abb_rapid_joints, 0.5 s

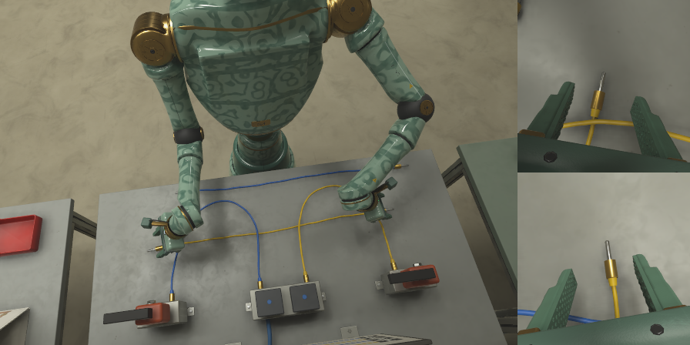R joints 16 -2 1 92 -1 -118 -68, 443 -366 68, 10 -62 -78, -99 -15 0, 60. L joints 52 39 -77 90 89 -139 16, 425 345 70, -3 63 -78, 100 4 0, 60. Torso joints 474. Base. Camera 707 -40 1083, -41 1 -91, 13 99 -5
T_ROB_R: MoveAbsJ [16.3,-2.1,1.1,91.7,-1.3,-118.1,-67.7], vmax, fine, tool0;
T_ROB_R: g_MoveTo 59.5;
T_ROB_L: MoveAbsJ [51.9,38.8,-77.0,89.9,89.1,-139.4,15.7], vmax, fine, tool0;
T_ROB_L: g_MoveTo 59.5;
Set_torso [474.2];
Set_base [0.0,0.0,0.0];

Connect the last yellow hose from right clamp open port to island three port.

T_ROB_R: MoveAbsJ [16.3,-2.0,2.1,91.2,-1.5,-118.1,-67.0], vmax, fine, tool0;
T_ROB_L: MoveAbsJ [51.8,38.6,-77.1,89.5,89.8,-139.6,17.0], vmax, fine, tool0;
Set_base [-0.1,0.0,0.0];
